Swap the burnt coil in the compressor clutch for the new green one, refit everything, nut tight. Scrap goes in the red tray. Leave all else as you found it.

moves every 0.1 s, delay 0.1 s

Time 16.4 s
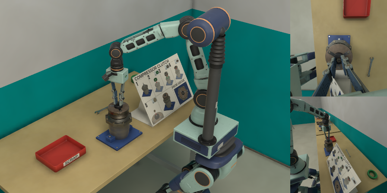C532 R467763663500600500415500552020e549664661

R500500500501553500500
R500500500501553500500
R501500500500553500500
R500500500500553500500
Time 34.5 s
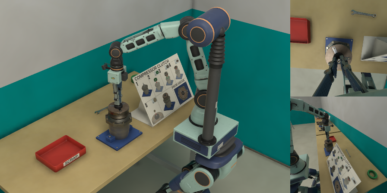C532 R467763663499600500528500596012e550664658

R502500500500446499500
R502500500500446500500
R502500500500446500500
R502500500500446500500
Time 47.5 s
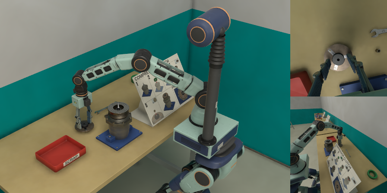C532 R417810683499600500566500575062e498708666

R501455500500500500540
R503449499500500500540
R506448498500500500540
R510450496500500500534
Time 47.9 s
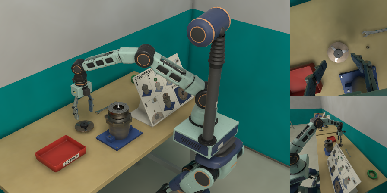C532 R418791682500600500566500575098e502701665

R514451494
R519453492
R525457490
R532463488
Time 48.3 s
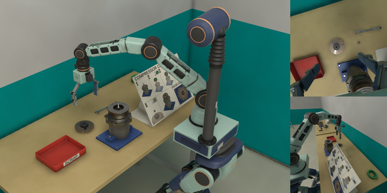C532 R424770680499600500566501575132e510690663

R538470485
R543479482
R547487481
R548494481
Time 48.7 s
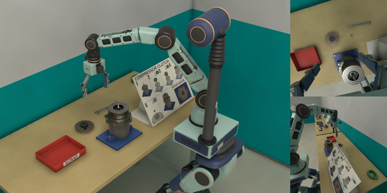C532 R440757673499600500566501575132e527675659

R547501481
R546509481
R539518485
R523529492
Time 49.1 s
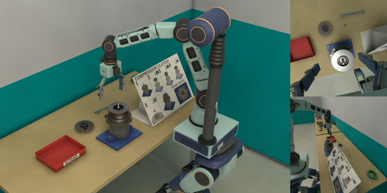C532 R461757665499600500566501575132e546665655

R508535497
R501536499
R500531500
R500525500
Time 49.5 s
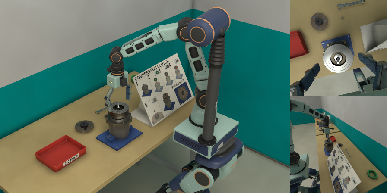C532 R467771663499600500566500575132e547665655

R500516500
hold
R500501500
R500500500500500500466
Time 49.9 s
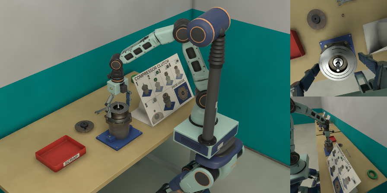C532 R467778663500600500566500575132e543666655

R500500500
hold
hold
hold
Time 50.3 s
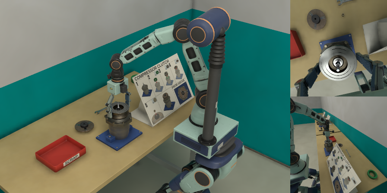C532 R467778663500600500566500575114e543666655

hold
hold
hold
R500492501
R500483501
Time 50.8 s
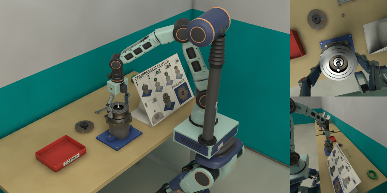C532 R467778662499600500566500575111e544666655

R500468501
R499458499
R495456489
R489459475
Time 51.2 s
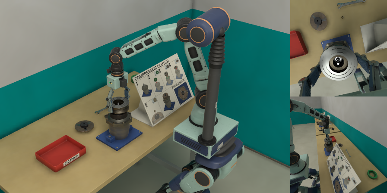C532 R467768663500600500566500575111e548665655

R482472460
R479487452
R478499449
R478503449
